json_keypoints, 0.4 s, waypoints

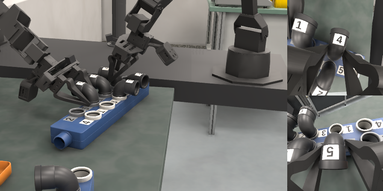R 468 105 47, 4 78 -63, 100 -5 0, 43. L 347 135 67, -4 -42 -90, -100 10 0, 30. Camera 1301 391 377, -92 -18 -34, -20 98 2
{"right": {"points": [463.2, 12.0, 122.2, 436.5, 106.7, 46.7, 499.5, 103.3, 46.4]}, "left": {"points": [351.7, 185.4, 175.8, 322.0, 136.9, 67.2, 371.8, 132.1, 67.3]}}

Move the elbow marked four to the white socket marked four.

{"right": {"points": [463.3, 12.0, 122.2, 436.5, 106.7, 46.7, 499.5, 103.3, 46.5]}, "left": {"points": [365.5, 181.1, 180.0, 327.2, 143.9, 70.7, 363.6, 127.1, 71.1]}}
